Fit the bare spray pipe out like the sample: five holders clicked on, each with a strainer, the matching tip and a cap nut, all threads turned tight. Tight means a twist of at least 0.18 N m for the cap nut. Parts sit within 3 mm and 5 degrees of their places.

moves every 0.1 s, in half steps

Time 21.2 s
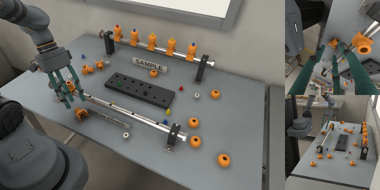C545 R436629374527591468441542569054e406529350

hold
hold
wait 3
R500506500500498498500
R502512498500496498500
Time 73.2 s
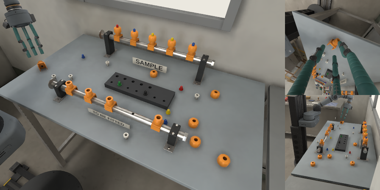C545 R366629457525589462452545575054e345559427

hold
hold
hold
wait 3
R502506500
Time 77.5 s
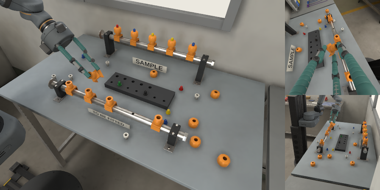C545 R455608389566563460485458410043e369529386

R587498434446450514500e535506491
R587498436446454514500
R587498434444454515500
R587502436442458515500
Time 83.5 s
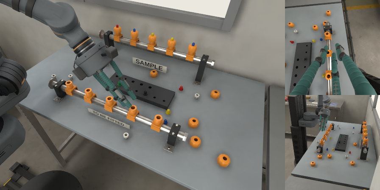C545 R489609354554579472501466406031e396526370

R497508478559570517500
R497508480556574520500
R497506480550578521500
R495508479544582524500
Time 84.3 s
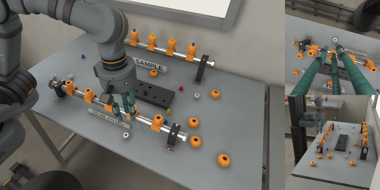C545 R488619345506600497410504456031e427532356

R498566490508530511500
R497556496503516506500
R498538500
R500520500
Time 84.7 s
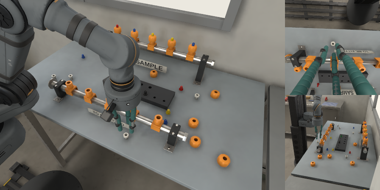C545 R488631344500600500405500470031e434535354

R500508498
hold
hold
hold
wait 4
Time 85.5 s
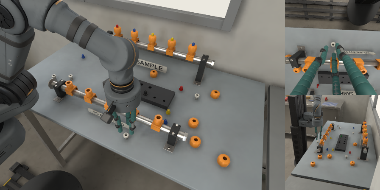C545 R488632344500600500405500470031e434535354

R500492500
R500482502
R497460507
R492442513
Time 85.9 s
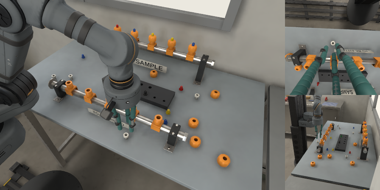C545 R488627344500600500405500470031e432534355

R483436533
R472442553500500502477
R467460564
R468480568
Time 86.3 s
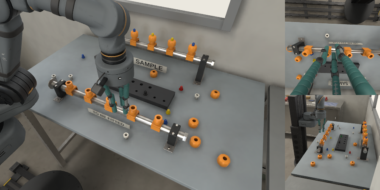C545 R482615354500600500405500470024e424531359

R466492566
R468498566
R469500561
R470500555
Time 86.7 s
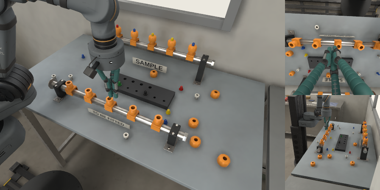C545 R475614369500600500405500470006e417529366

R479500538
R489500522
hold
hold
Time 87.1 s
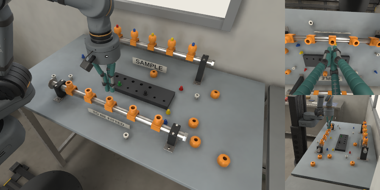C545 R472614375500600500405500470006e415529368

hold
hold
hold
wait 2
R497506494
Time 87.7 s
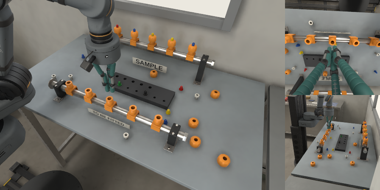C545 R472614374500600500405500470006e415529368

R494512489
R494520485
R494526485
R494524489
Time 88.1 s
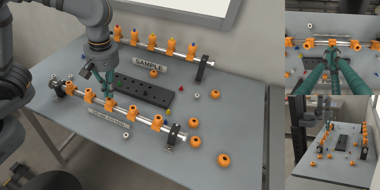C545 R471619371500600500405500470006e414529368

R497518496
R500514500
R500514500
R500514500
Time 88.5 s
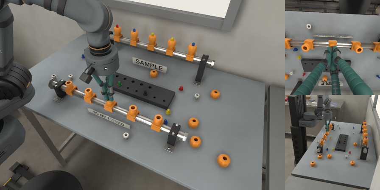C545 R471622371500600500405500470006e415529368

R498516500
R498520500
R498522500
hold
R498524500
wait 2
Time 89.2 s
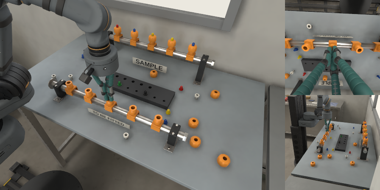C545 R471622371501600500405501470006e415529368

hold
R498520502
R498514502
R498500502
R498486500
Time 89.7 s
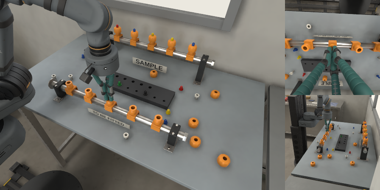C545 R471621371500600500405500470006e415529368

R498474500
R500470500
R500480500
R502492500
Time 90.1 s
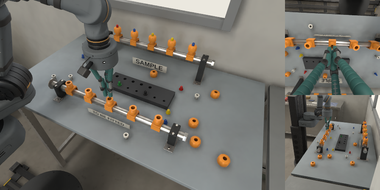C545 R471616371500600500405500470006e413529367

hold
hold
hold
R505500491500504500500
R513500478500508500525
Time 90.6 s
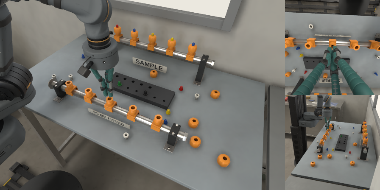C545 R471616370500600500404500471006e414529367

R531500453500514500500
R548500428500520500500
R556502415500524500500
R556502417500526500500
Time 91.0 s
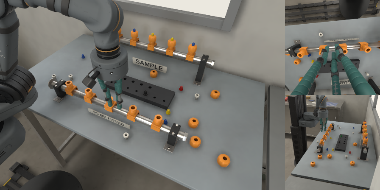C545 R480616356500600500401500485029e423530360

R544510432500520498500e544518471
R533522450500514498500e533516481
R518542473500508498500
R506558489500504498500
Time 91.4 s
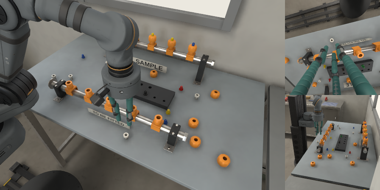C545 R488621344500600501400500497031e431534355

R502560498
R500548502
R498530500
R500514500
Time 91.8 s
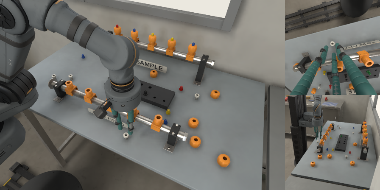C545 R488632344500600500400500497031e434536355

R500506500
hold
hold
hold
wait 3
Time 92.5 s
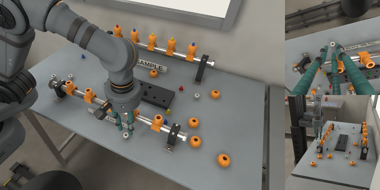C545 R488633344500600500400500497031e434536355

R495504497
R493510493
R493522493
R497530494
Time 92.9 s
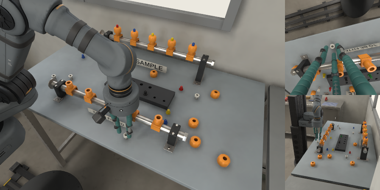C545 R487636343500600500400500497031e434536354

R499532496498502502500
R500526498498502502485
R500518500500500500500
hold
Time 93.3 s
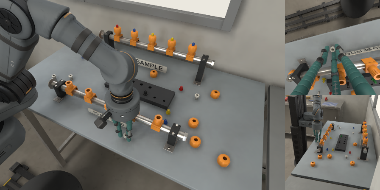C545 R487641342499600500400499498021e437538354

R500502500
hold
hold
hold
hold
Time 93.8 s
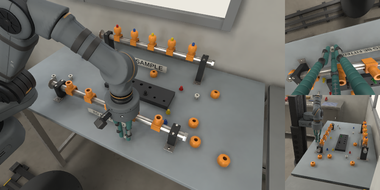C545 R487641342500600500400500498018e437538354

R500492502
R500480502
R500456500
R500436498
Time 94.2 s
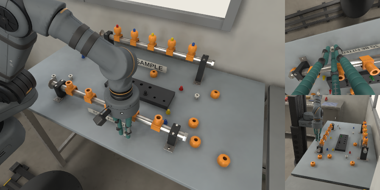C545 R487636343500600500400500498018e435537354

R500424498
R501422504
R509424521
R516430538
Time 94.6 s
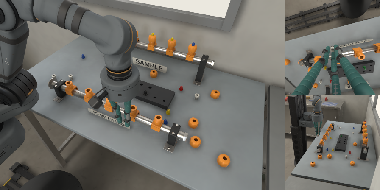C545 R487619344500600500400500498018e430533355

R522448551
R525466559
R525484559
R525496555
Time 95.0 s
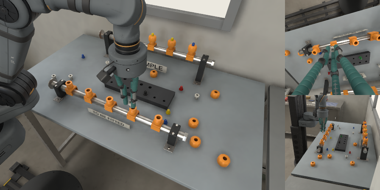C545 R493610356500600499400500498018e434534359

R516502540
R510502523
hold
hold
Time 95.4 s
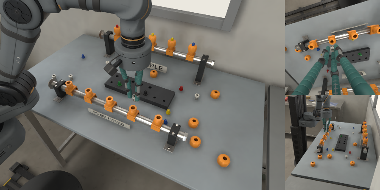C545 R495610362500600500400500498018e436536361

R500500500
hold
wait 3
R497504496
R495510491
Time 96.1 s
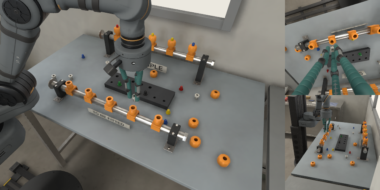C545 R495611362500600500400500498018e436536361

R492518487
R492524485
R495524491
R497522496
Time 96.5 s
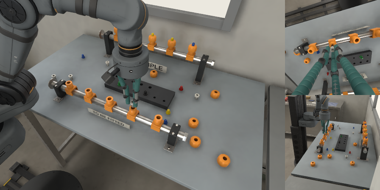C545 R493615359500600500400500498018e435535360

R500520498
R500518500
R500516502
R500514500
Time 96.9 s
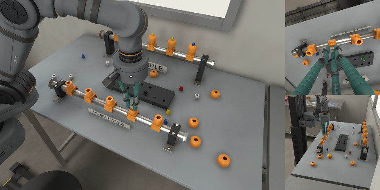C545 R493620359500600500400500498018e435536361

R500510500
R500506500
hold
hold
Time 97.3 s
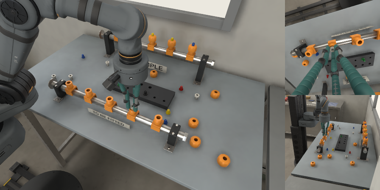C545 R493621359500600500400500498018e435536361

R500504500500500500511
hold
hold
hold
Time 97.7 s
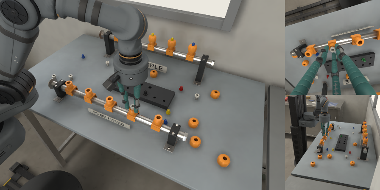C545 R493621359500600500400500498029e435536361

R500494500
R500482500
R495472509
R491466524
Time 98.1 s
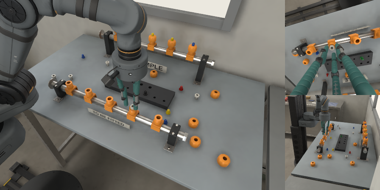C545 R493617360500600500400500498029e434535361

R483470549
R471486575
R464496595
R463500601e470502553
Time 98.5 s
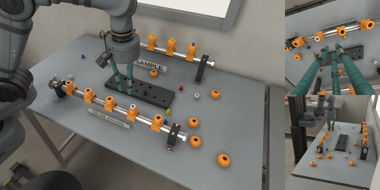C545 R486614378500600500400500498029e429534368

R463500601
R461500599
R463500599
R463500599
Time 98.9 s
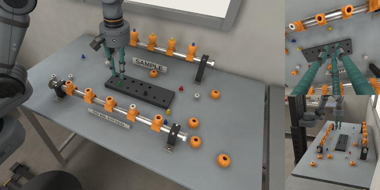C545 R478614400500600499400500498029e423535379

R463500601
R463500601
R463500599
R463502599
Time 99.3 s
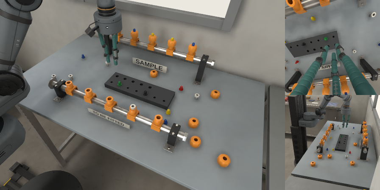C545 R470614422500600499400500498029e420537390

R463500599
R463502599
R463512599
R466528592
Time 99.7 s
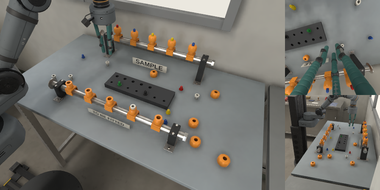C545 R462616444500600499400500498029e419543403

R470546582502498502503
R478562564
R486562541502500500500
R493552521
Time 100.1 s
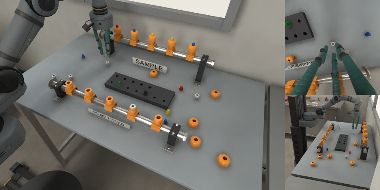C545 R457628457500600499400500498032e418550413

R499536506
R502522500
hold
R502502500
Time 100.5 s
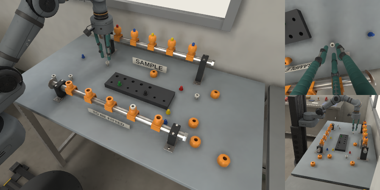C545 R457632457500600500400500498032e418551414

hold
R500500500
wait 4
R497504496
R495510493
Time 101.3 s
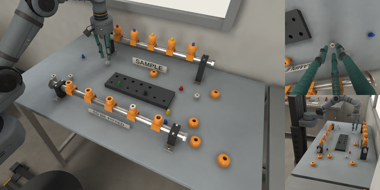C545 R457633457500600500400500497032e418551414

R495522495
R498530498e495510507
R500532500
R500526500500500500484
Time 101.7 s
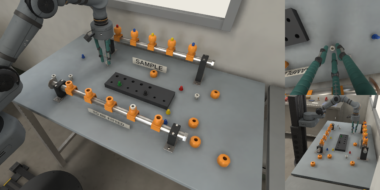C545 R456639456500600500400500497032e417552414

R500516500
R502508500
hold
hold
